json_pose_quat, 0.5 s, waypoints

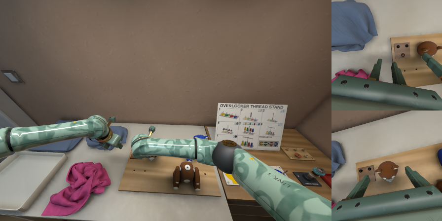R 489 102 113, 50 -1 -87, -1 -100 1, 99. L 486 281 136, 25 -9 -96, -32 -95 0, 27. Base. Camera 142 4 657, 79 4 -62, 5 -100 0
{"right": {"position": [0.489, 0.102, 0.113], "rotation": [0.005, 0.966, -0.003, 0.259], "gripper": 0.099}, "left": {"position": [0.486, 0.281, 0.136], "rotation": [0.023, 0.978, -0.159, 0.130], "gripper": 0.027}, "base": [0.000, 0.000, 0.000]}

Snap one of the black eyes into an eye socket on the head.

{"right": {"position": [0.510, 0.102, 0.072], "rotation": [0.000, 0.967, 0.000, 0.254]}}
